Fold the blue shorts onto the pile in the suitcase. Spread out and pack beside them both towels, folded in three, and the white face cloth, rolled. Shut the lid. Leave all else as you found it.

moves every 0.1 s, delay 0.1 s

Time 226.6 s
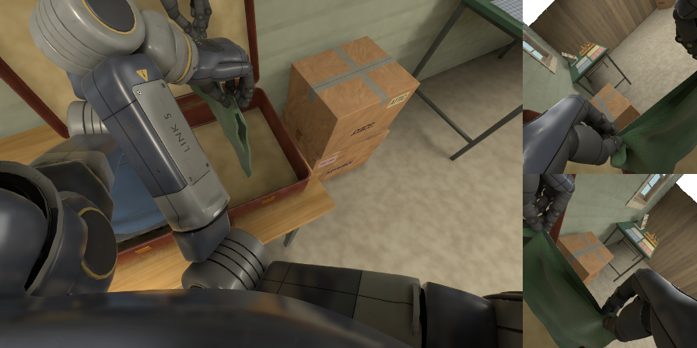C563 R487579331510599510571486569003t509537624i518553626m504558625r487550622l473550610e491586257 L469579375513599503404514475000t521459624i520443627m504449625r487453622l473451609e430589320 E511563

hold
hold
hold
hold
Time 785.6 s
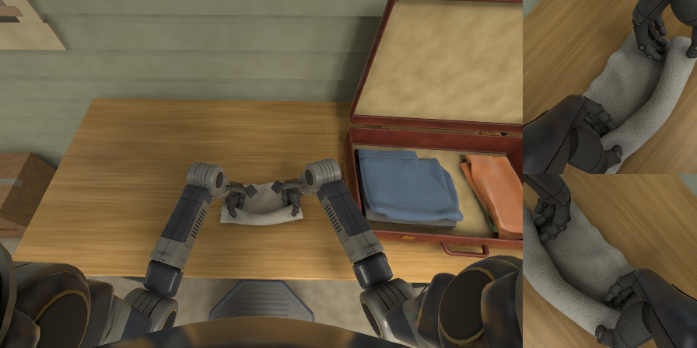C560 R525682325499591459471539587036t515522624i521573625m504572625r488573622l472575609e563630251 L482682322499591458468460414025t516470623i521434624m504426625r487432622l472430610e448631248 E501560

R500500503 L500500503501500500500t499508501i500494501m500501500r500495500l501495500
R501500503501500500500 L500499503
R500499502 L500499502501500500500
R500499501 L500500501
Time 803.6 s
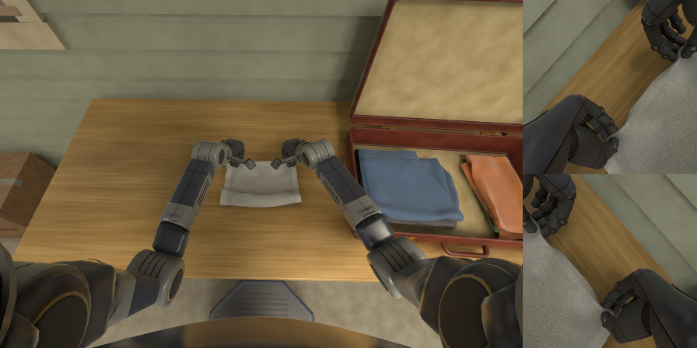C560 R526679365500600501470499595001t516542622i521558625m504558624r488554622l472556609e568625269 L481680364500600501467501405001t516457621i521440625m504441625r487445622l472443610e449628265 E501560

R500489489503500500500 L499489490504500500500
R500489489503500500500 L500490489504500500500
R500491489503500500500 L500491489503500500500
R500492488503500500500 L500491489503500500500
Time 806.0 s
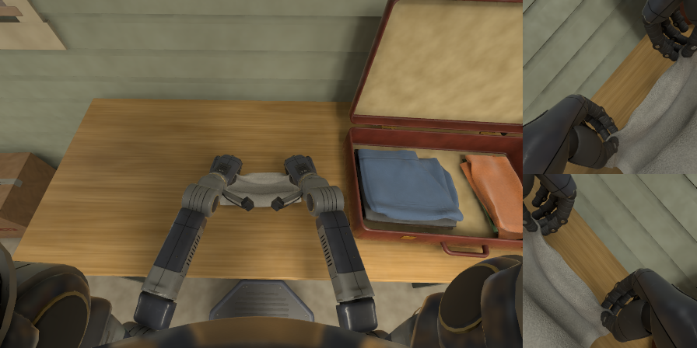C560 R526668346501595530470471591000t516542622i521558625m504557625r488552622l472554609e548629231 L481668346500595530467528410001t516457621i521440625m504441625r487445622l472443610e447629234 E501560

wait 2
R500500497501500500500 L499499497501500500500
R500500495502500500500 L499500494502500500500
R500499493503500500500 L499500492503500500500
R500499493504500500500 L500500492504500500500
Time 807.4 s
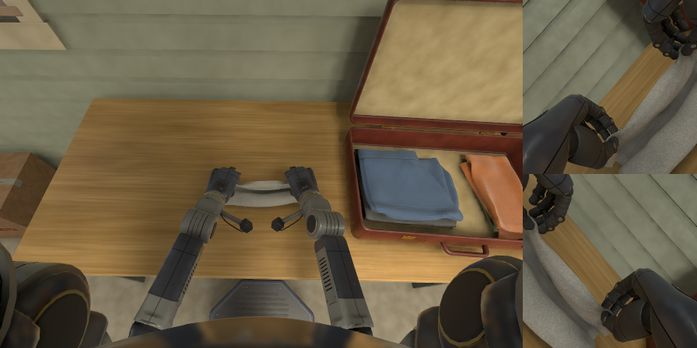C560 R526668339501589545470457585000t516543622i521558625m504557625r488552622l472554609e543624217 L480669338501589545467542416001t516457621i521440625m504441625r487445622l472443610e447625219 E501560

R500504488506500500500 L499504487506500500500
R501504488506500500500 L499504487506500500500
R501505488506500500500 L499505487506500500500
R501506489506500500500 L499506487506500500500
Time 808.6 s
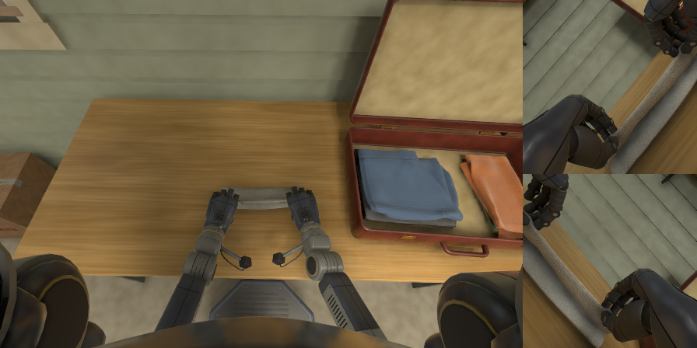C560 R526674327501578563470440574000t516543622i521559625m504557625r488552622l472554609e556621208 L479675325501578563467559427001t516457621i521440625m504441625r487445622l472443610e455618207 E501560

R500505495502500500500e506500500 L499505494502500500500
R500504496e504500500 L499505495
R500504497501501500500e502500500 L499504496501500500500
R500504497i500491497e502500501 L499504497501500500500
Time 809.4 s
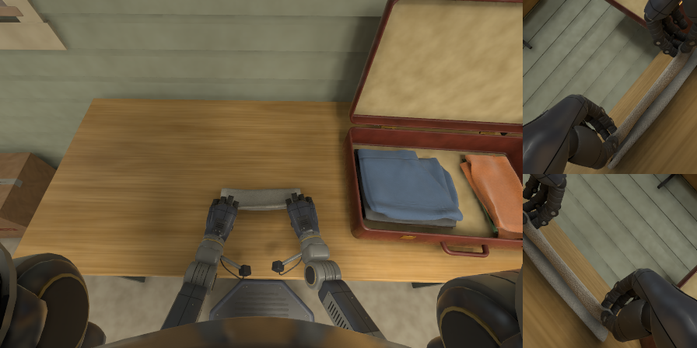C560 R526678324501575567470437572000t516543622i522558626m504557625r488552622l472554609e559621208 L479679322501575566467562429001t516457621i521440625m504441625r487445622l472443610e457618206 E501560

hold
hold
hold
R500500500
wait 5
L499500499t500499500i500505498m500502499r500499500l500499500
Lt500508502i500499500m500497500r500494500l500494500
L500500498t499513503i500495500m500494500r500490500l500491500
Lt499513503m500494501l500492500
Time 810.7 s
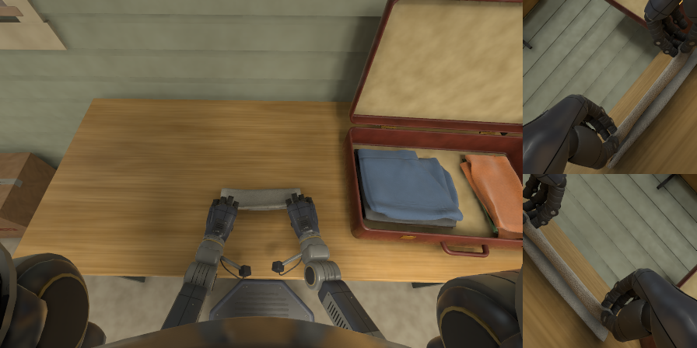C560 R526678325501575567470437572000t516543622i522558626m504557625r488552622l472554609e559621208 L479679322501575566467562429003t516459622i521441625m504441625r487443622l472441610e456617206 E501560

L500499497t499511502i500493501m500494501r500493500l500493500
L500499496t500505500i500496500
L500499495t500503500m500497500r500497500l500497500
L499499494i500499500
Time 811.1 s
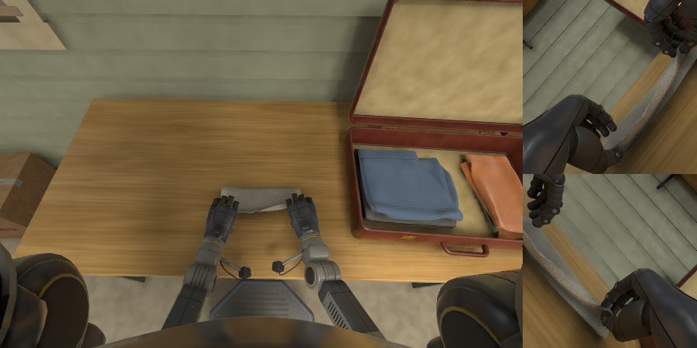C560 R526678325501575567470437572000t516543622i522558626m504557625r488552622l472554609e559621208 L479679321501575566467562429025t515473625i521433625m504433626r487433622l472432610e457617205 E501560

L499499495e510496497
Le518496499
Le519497501
Le518497502
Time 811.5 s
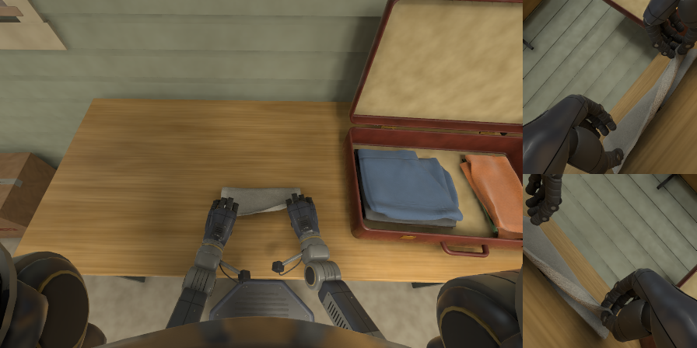C560 R527678325501575567470437572000t516543622i522558626m504557625r488552622l472554609e559621208 L479679319501575566467562429027t515474625i521432625m504432625r487432622l472430610e461615204 E501560

Le519497503
L500500497l500499500
L499499494
L499499492
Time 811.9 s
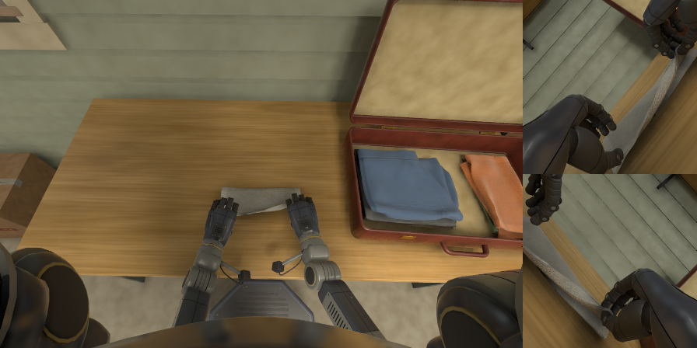C560 R526678325501575567470437572000t516543622i522558626m504557625r488552622l472554609e559621208 L479679319501575566467562429027t515474625i521432625m504432625r487432622l472430610e467614204 E501560

L499499493
L499497495501501499500
L498495498500502498500
L497494500499504498500
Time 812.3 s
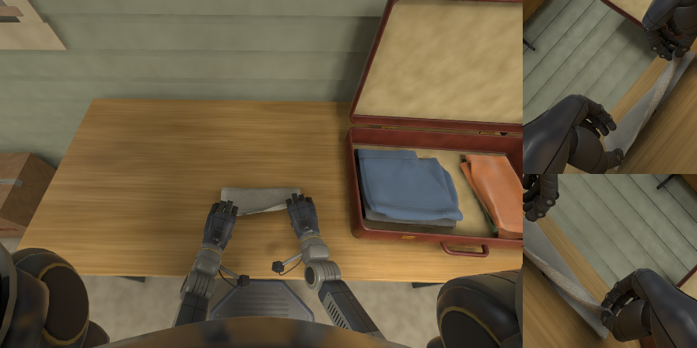C560 R526678325501575567470437571000t516543622i522558626m504557625r488552622l472554609e559621208 L478678316502575566467563430027t515474625i521432625m504432625r487432622l472429610e467613202 E501560

L497492501500505498500e482502497
L497491500500506497500e480502498
L497491500499507497500e476503498
L496490501499507497500
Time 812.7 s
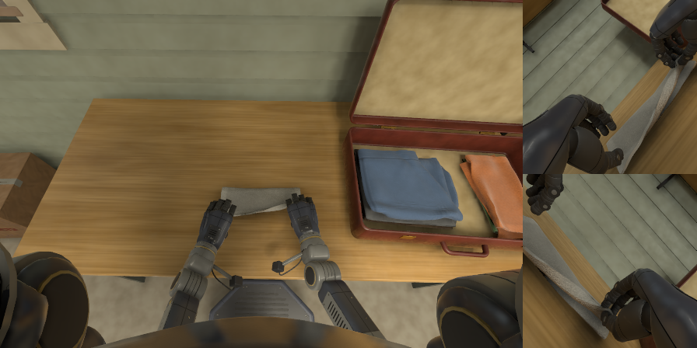C560 R526678325501575567470437572000t516543622i522558626m504557625r488552622l472554609e559621208 L478675316510575565464564432027t515474625i521432625m504432625r487432622l472429610e459614201 E501560

L496490502499508496500
R500499500 L496491502499508496500
L495491502500509496500
L494492502500509496500
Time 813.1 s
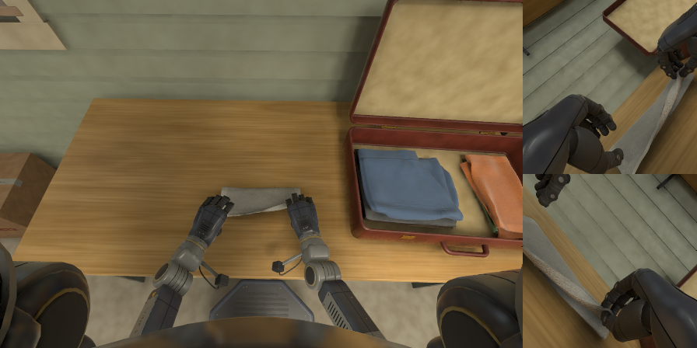C560 R526678325501575567470437572000t516543622i522558626m504557625r488552622l472554609e559621208 L476671317521576562460565435027t515474625i521432625m504432625r487432622l472429610e447615202 E501560

L495494503500510497500
L495495506500510499500
L494496509501511501500
L493496513502511502500
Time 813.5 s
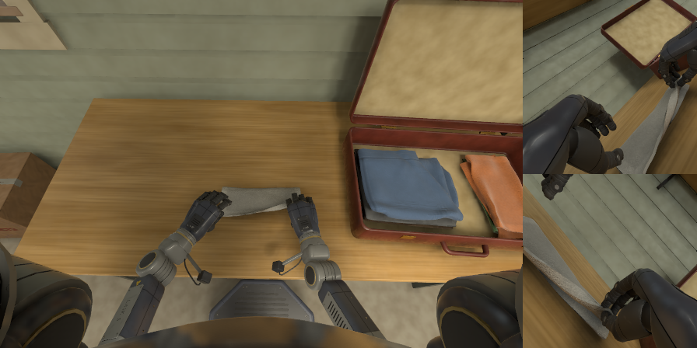C560 R527678325501575567470437572000t516543622i522558626m504557625r488552622l472554609e559621208 L474668318534575558453566442027t515474625i521432625m504432625r487432622l472429610e436617206 E501560

L493497517502511502500
L493497520502512502500
L494497523503512502500
L494498524503511503500
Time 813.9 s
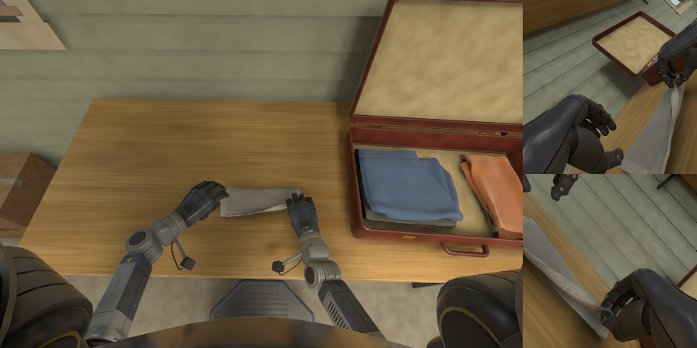C560 R527678325501575567470437572000t516543622i522558626m504557625r488552622l472554609e559621208 L471667325541574553442566453027t515474625i521432625m504432625r487432622l472429610e432622217 E501560

L494498523502511503500
L495498522502511502500
L496499521503510502500
L497502517502510502500
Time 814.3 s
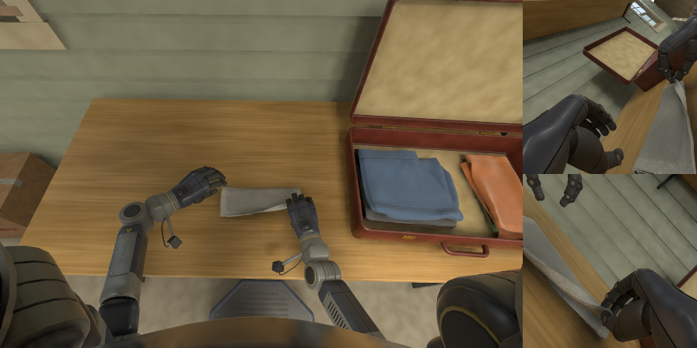C560 R527678325501575567470437572000t516543622i522558626m504557625r488552622l472554609e559621208 L469666336548573548432566467027t515474625i521432625m504432625r487432622l472429610e441629233 E501560

L499503515501510502500
L498502516501510501500
L495502516502509502500
L495502515502508502500
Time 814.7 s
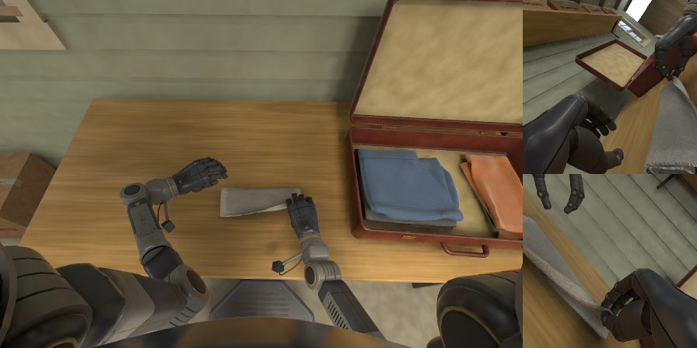C560 R526678325501575566470437572000t516543622i522558626m504557625r488552622l472554609e559621208 L468667343554573543427566480027t515474625i521432625m504432625r487432622l472429610e462628260 E501560

L496503513502508501500
L497503513502508501500
L499503512501507501500
L499502510501506501500
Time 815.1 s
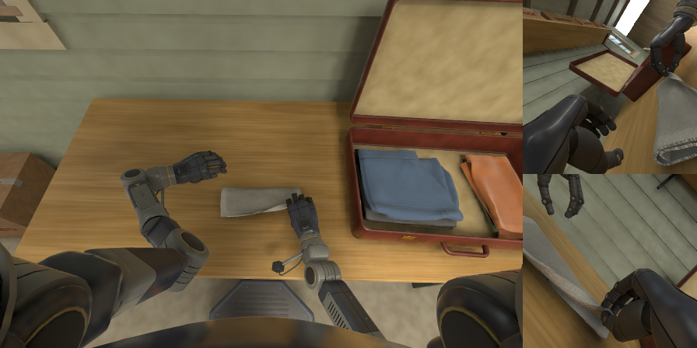C560 R527678324501575567470437572000t516543622i522558626m504557625r488552622l472554609e559621208 L468669349558572538425565491027t515474625i521432625m504432625r487432622l472429610e460624276 E501560

L499502509501505501500
L499502506501503501500
hold
hold
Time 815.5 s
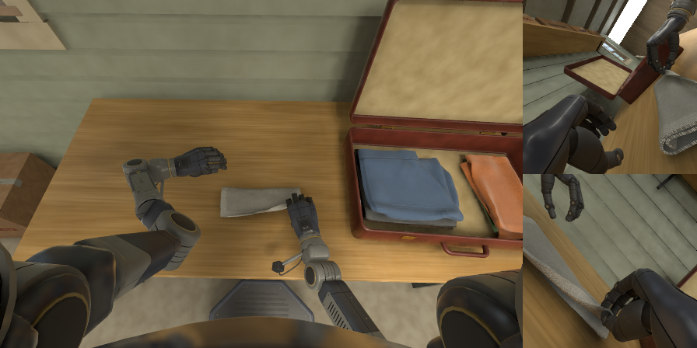C560 R527678324501575567470437572000t516543622i522558626m504557625r488552622l472554609e559621208 L467670353560572534424564498027t515474625i521432625m504432625r487432622l472429610e456621283 E501560

hold
L501498496500499500500
L501497493500497500500
L501496491499495500500
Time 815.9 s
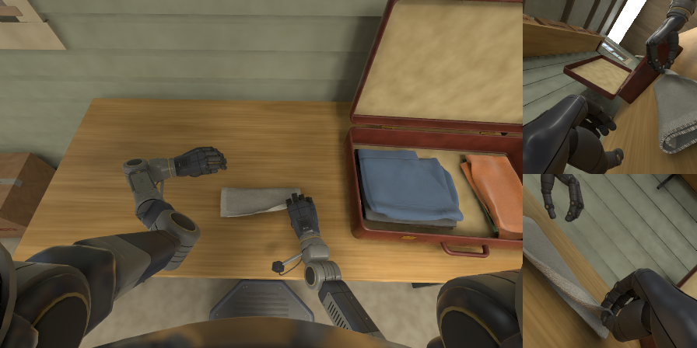C560 R526678324501575567470437572000t516543622i522558626m504557625r488552622l472554609e559621208 L467670352559572535423564497027t515474625i521432625m504432625r487432622l472429610e458622281 E501560

L501495490499495499500
L502495489499495499500
L502496488499494499500
L502496488499493499500
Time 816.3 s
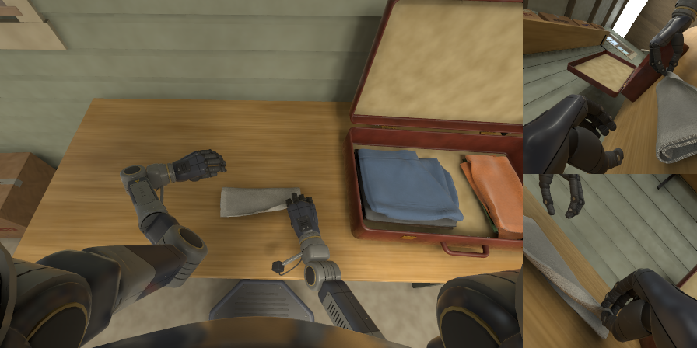C560 R526678324501575567470437572000t516543622i522558626m504557625r488552622l472554609e559621208 L468668348557573538424565490027t515474625i521432625m504432625r487432622l472429610e461626272 E501560

L503496487499493499500
L503496486499493499500
L503497485499493499500
L504499484498492499500
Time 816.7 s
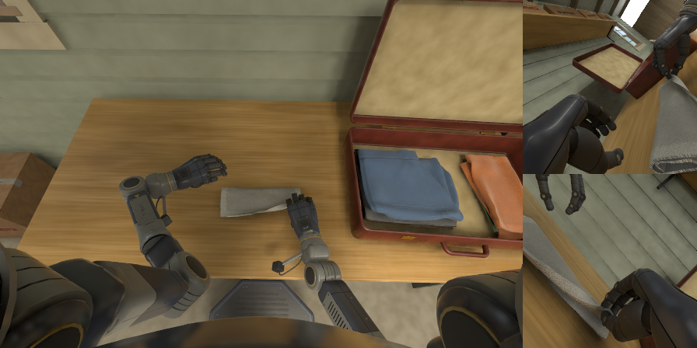C560 R526678324501575567470437572000t516543622i522558626m504557625r488552622l472554609e559621208 L468666343553573543427565480027t515474625i521432625m504432625r487432622l472429610e461629257 E501560

L503497485499491499500
L501495488500491499500
L501496488499492499500
L503499485498491498500
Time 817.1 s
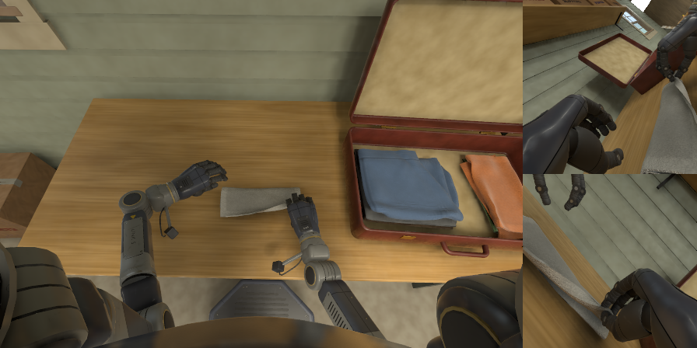C560 R526678325501575567470437572000t516543622i522558626m504557625r488552622l472554609e559621208 L469665339548573548430565471027t515474625i521432625m504432625r487432622l472429610e445630239 E501560

L505501482499490497500
L506502481499491497500
L507502482499491498500
L507501482498490498500
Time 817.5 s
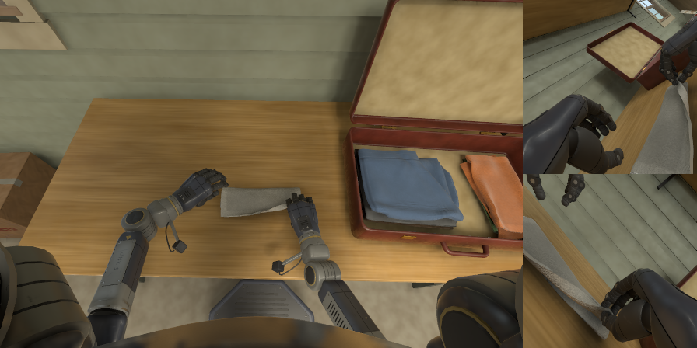C560 R527678325501575567470437572000t516543622i522558626m504557625r488552622l472554609e559621208 L471665332544573552437566460027t515474625i521432625m504432625r487432622l472429610e431625224 E501560

L507501482498490498500
L507502483498490498500
L508502484499491498500
L508503486499491498500
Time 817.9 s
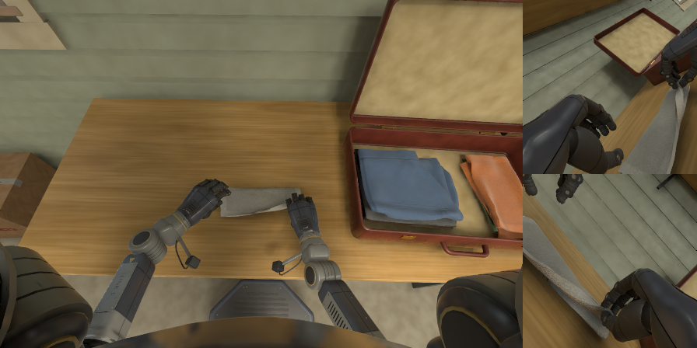C560 R527678325501575567470437572000t516543622i522558626m504557625r488552622l472554609e559621208 L474666324538574556446567449027t515474625i521432625m504432625r487432622l472429610e430620214 E501560

L507503488498490498500
L507502491498491498500
L507503493499491499500
L507504494500491501500
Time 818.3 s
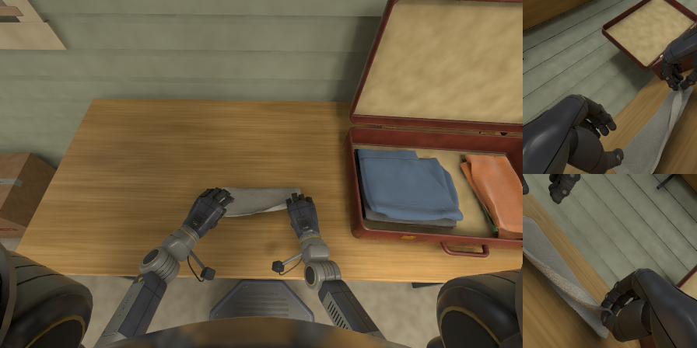C560 R526678325501575567470437572000t516543622i522558626m504557625r488552622l472554609e559621208 L477667319532574559456567440027t515474625i521432625m504432625r487432622l472429610e435617206 E501560

L508505495500492504500
L508507495500493505500
L508508496501493504500
L507509496501493504500
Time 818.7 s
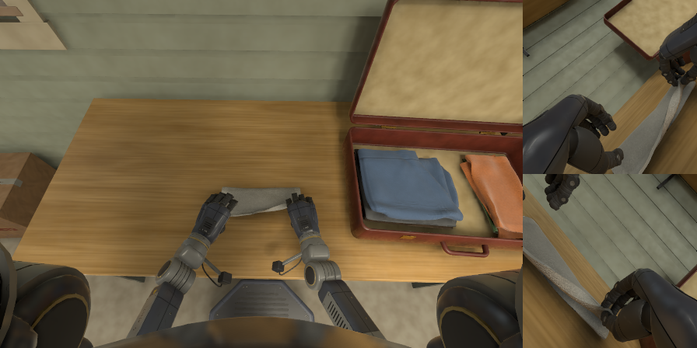C560 R526678325501575567470437572000t516543622i522558626m504557625r488552622l472554609e559621208 L480669318521575562461565435027t515474625i521432625m504432625r487432622l472429610e446615202 E501560

R500500500 L507509497500493504500
L506510498500494504500
L505510498500494503500
L504510498501494503500
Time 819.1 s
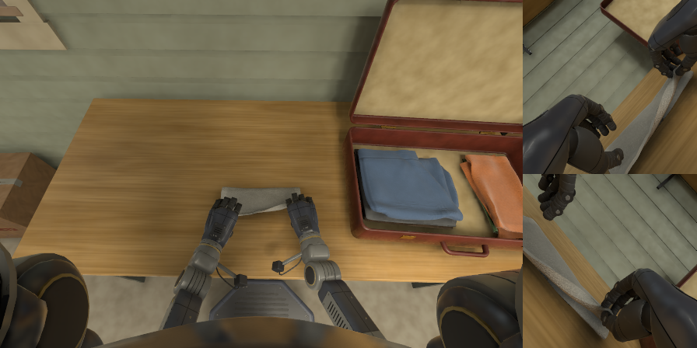C560 R526678325501575567470437572000t516543622i522558626m504557625r488552622l472554609e559621208 L482674317509576565464563431027t515474625i521432625m504432625r487432622l472429610e459613201 E501560

L504510499501495503500
L503510501500497502500
L501510502499499501500
L500511504
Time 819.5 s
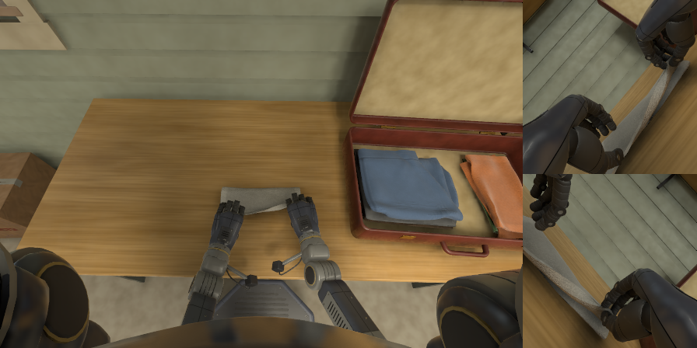C560 R526678325501575567470437572000t516543622i522558626m504557625r488552622l472554609e559621208 L484678317502575566467562429027t515474625i521432625m504432625r487432622l472429610e469612203 E501560

L500511505499500500500
L499507503
hold
L500500500
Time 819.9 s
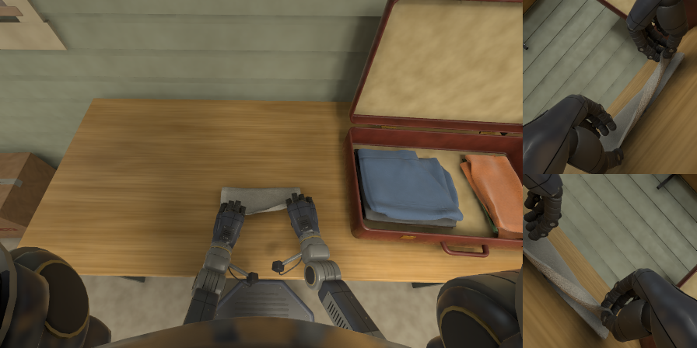C560 R526678325501575567470437572000t516543622i522558626m504557625r488552622l472554609e559621208 L484682318501576565467561428027t515474625i521432625m504432625r487432622l472429610e469614206 E501560

hold
hold
R500498500
R500496500499500500500
R500494501498500500500
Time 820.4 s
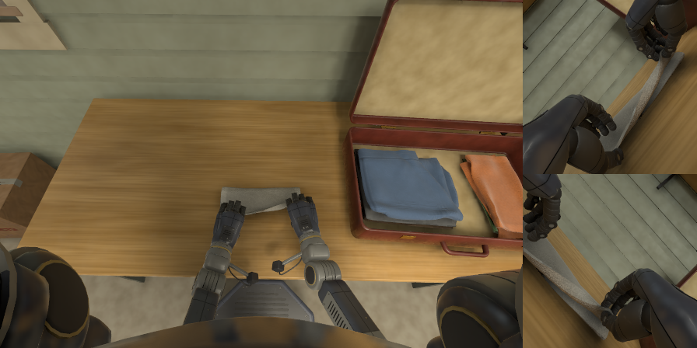C560 R527677325501575566470437572000t516543622i522558626m504557625r488552622l472554609e559621208 L484682318501576565467561428027t515474625i521432625m504432625r487432622l472429610e469614206 E501560

R499493501498500500500
R499492501498500500500
R500492501498500500500 L500500501
R500492501498500500500 L500500502
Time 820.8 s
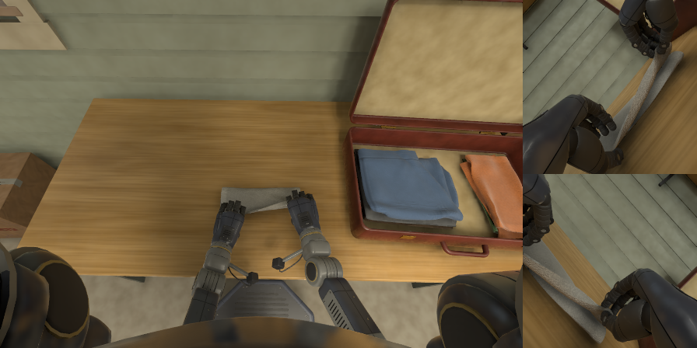C560 R526674326501577564471439574000t516543622i522558626m504557625r488552622l472554609e557620207 L484682318501576565467561428027t515474625i521432625m504432625r487432622l472429610e469614206 E501560

R500492501498500500500 L500500502
R500493501 L500501501
R500494501499499500500 L499501501
L499500502
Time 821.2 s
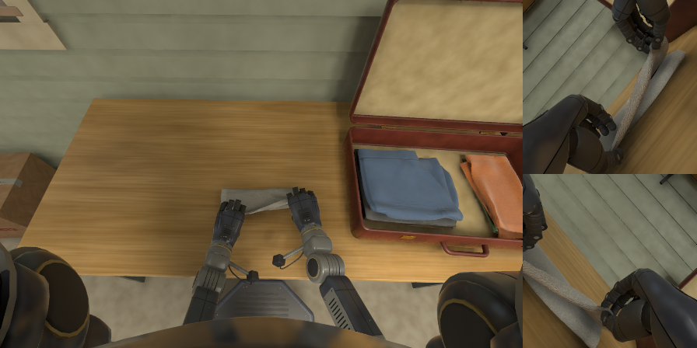C560 R527671326501579562470441575000t516543622i522558626m504557625r488552622l472554609e556619206 L484683319501576565467561428026t515473624i521432625m504432625r487432622l472429610e469615207 E501560

R500499500500500500500 L500500504t500501500
L500500505t501502500
L500500506
L500499507
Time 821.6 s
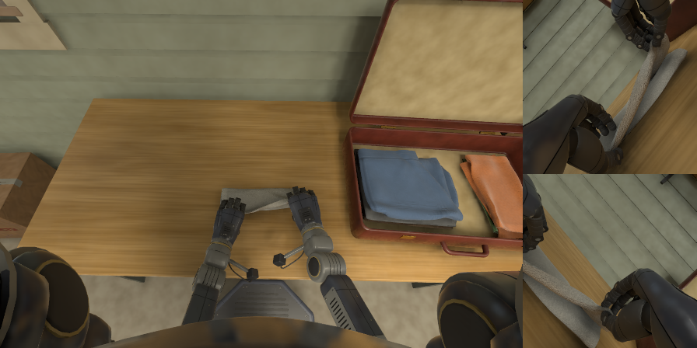C560 R527671326501579562470441575000t516543622i522558626m504557625r488552622l472554609e556619206 L484683321501576565467561428027t515474624i521432625m504432625r487432622l472429610e469616207 E501560

L500499507
L500500505
L500500504t500501500
hold
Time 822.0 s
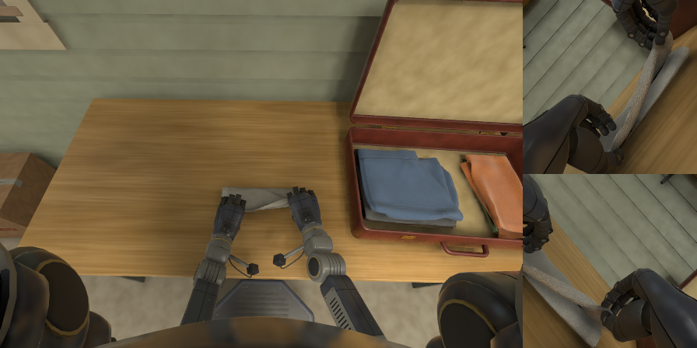C560 R527671326501579562470441575000t516543622i522558626m504557625r488552622l472554609e556619206 L484682324501576565467561428027t515474624i521432625m504432625r487432622l472429610e468617209 E501560

hold
Lt499501500
hold
Lt499498500i500502500m500502500r500502500l500502500
Lt500497500m500501500r500506500l500506500
L500499499t501492498i500505499m500502499
L500498498t501488497i500507498m500504499r500505500l501505500
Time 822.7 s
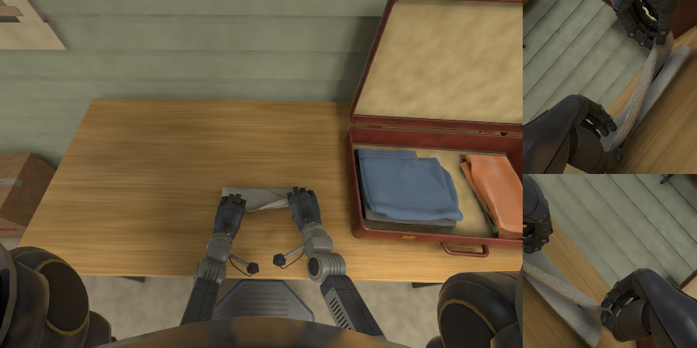C560 R527671326501579562470441575000t516543622i522558626m504557625r488552622l472554609e556619206 L484682324501576565467561428024t515473624i521434625m504433625r487435622l472433610e468617210 E501560

Lt500500501i500502500m500502500r500502500l501502500
L499499498t499502502i500501501m500504501
L499499498t500505502i500497501m500499501r500502500l500502500
L500498498t501495499i500503500m500502500r500503500l500504500
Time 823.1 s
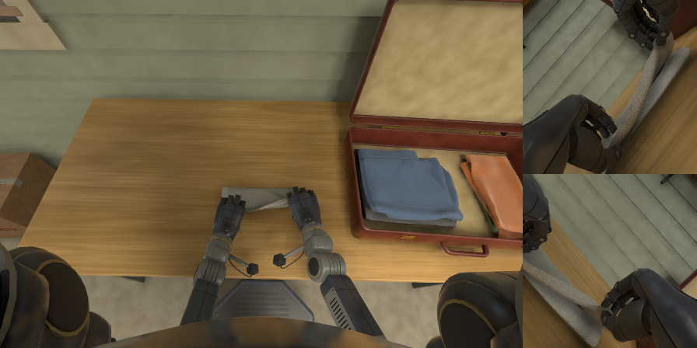C560 R527671326501579562470441575000t516543622i522558626m504557625r488552622l472554609e556619206 L484682323501576565467561428017t515470624i521437625m504437626r487439622l473437610e468617209 E501560

Lt500495500i500505500m500506500r500504500
L500499498m500506500
Lt499497501i500505500m500505500r500505500l500505500
L500499498t500496500i500505500m500506500r500506500l500506500
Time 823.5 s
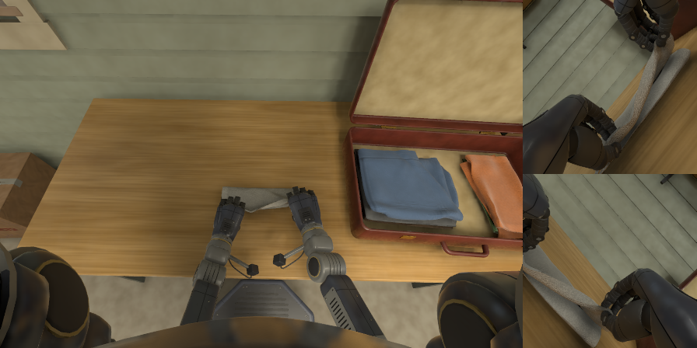C560 R527671326501579562470441575000t516543622i522558626m504557625r488552622l472554609e556619206 L484681323501576565467561428008t515465624i521442625m504442626r487443622l473440610e468616208 E501560

Lt500495500i500505500r500506499l500506499
L500499499t500494500i500505500m500506500r500506499l500506499
Li500506499m500506499r500505500l500505500
Lt500491499i500507498m500507499
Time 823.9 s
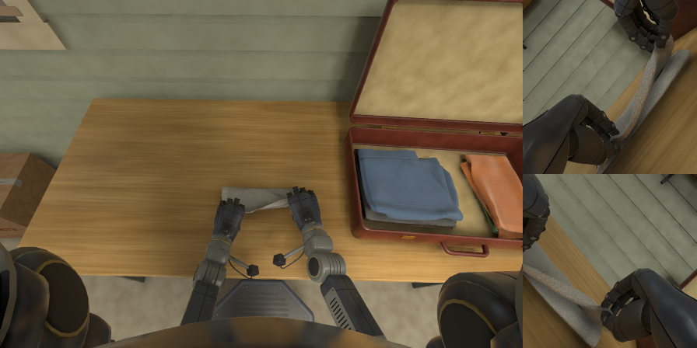C560 R527671326501579562470441575000t516543622i522558626m504557625r488552622l472554609e556619206 L484681323501576565467561428001t515463626i521446626m504447626r487450621l472448609e468616208 E501560

Lt500492497i500505498m500503498
Lt501486495i499508497m500504497
Lt502480493i499511496m501506496
Lt502479493i499512496
hold
Li498511496
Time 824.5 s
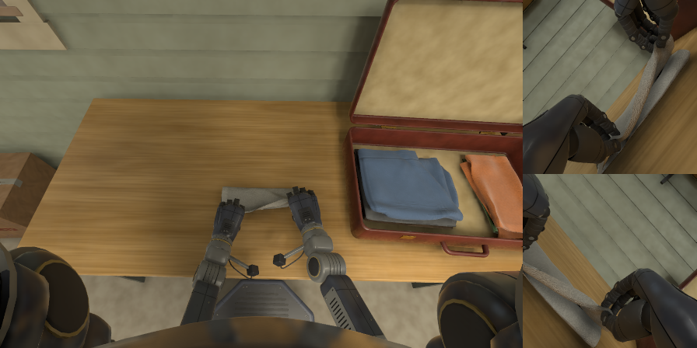C560 R527671326501579562470441575000t516543622i522558626m504557625r488552622l472554609e556619206 L484681323501576565467561428000t515462626i522447626m504449626r487453622l472451609e468616208 E501560

hold
hold
L499497500499500500500
R499498500499500500500 L499495501
L500493501499500500500
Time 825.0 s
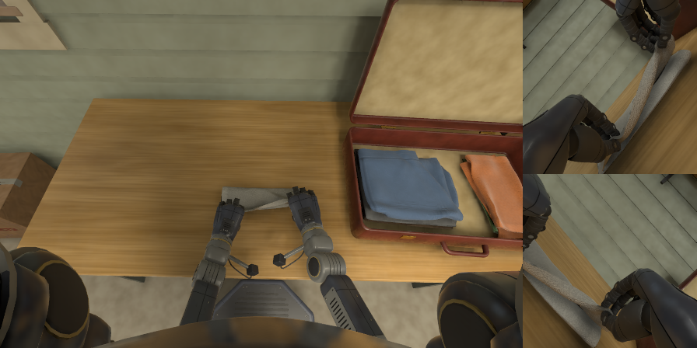C560 R527671326501579561470442575000t516543622i522558626m504557625r488552622l472554609e556619206 L484680323501577564467561428000t515462626i521447626m504448626r487453622l472451609e468616208 E501560

R500498500498500500500 L500492502498500500500
R500499501 L500492503
R500498502498500500500 L500492503499500500500
R500498502 L500491504498500500500
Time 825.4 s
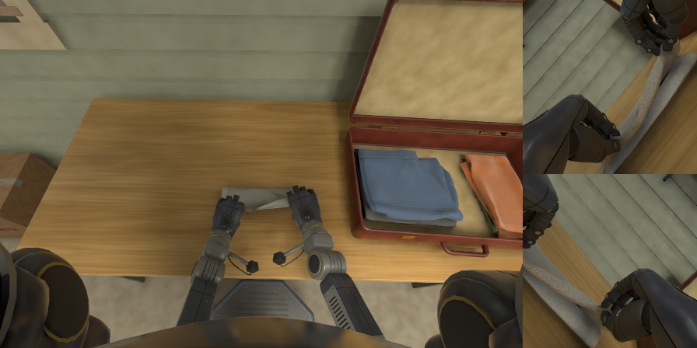C560 R526671327501580559470444577000t516543622i522558626m504557625r488552622l472554609e554619206 L484677324501578562467559426000t515462626i521447626m504448626r487453622l472451609e466616207 E501560

R500498503498500500500 L500491505498500500500
R500498503498500500500 L500491505498500500500
R500497504498500500500 L500491505498500500500
R500497504498500500500 L500492506498500500500
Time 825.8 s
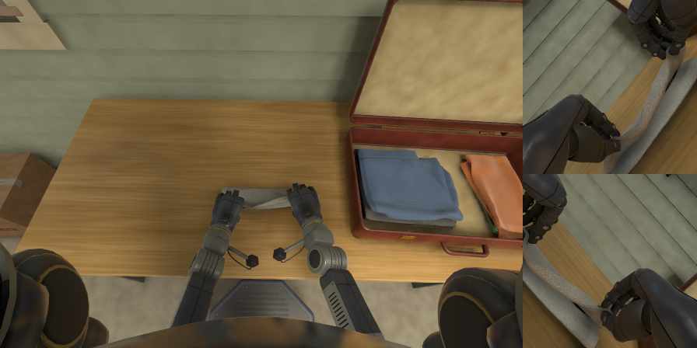C560 R527670328501582557470446579000t516543622i522558626m504556625r488552622l472554609e552620206 L484674326501580560467557425000t515462626i521447626m504448626r487453622l472451609e463617207 E501560

R500497504498500500500 L499492508498500500500
R499497505496500500500 L499492509496500500500
R499497507495500500500 L499492509494500500500
R499496509495500500500 L499492511494499500500
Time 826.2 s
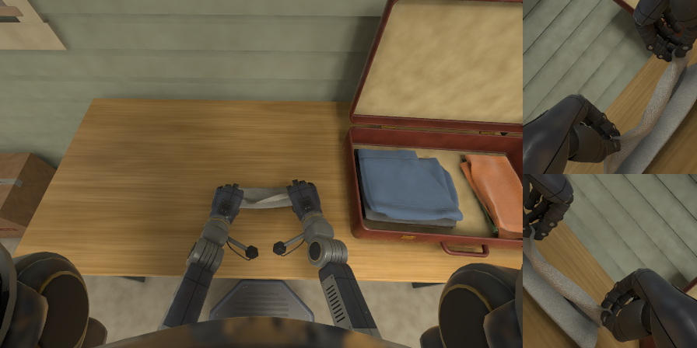C560 R527669331501585552470451582000t516543622i522558625m504556625r488552622l472554609e546621209 L483670330501584554467552421000t515462626i521447626m504449626r487453622l472451609e454620210 E501560

R499496511494500500500 L500492513493499500500
R500496513494500501500 L501492514493500500500
R500496514494500501500 L502493514493500500500
R500496514494500500500 L501494515492500500500
